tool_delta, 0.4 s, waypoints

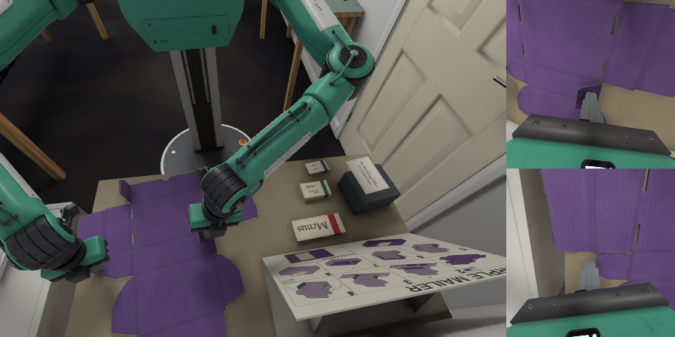R -350 658 135, 0 100 0, 91 0 42, 0. L -86 621 215, -24 97 -9, 93 26 27, 0. Base. Camera 670, 4 83 55, 100 -4 0

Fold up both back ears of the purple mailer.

R498509503499497499500 L500483533476503500500
